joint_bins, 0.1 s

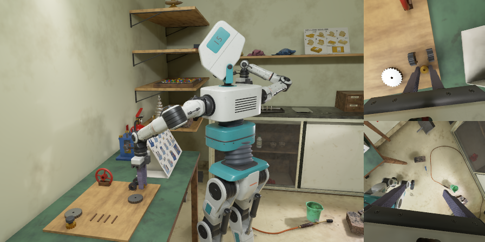R joints 168 82 -134 117 -65 115 -143, 300 -400 339, 0 0 -100, 0 -100 0, 128. L joints 82 128 -113 124 -103 63 36, 137 527 29, 0 0 -100, 62 -78 0, 30. Torso joints 384. Base. Camera -958 1050 659, 79 -56 -24, -58 -81 -2

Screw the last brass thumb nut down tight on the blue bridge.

128 128 128 128 128 128 128 255 128 128 128 128 128 128 128 0 128 128 128 128
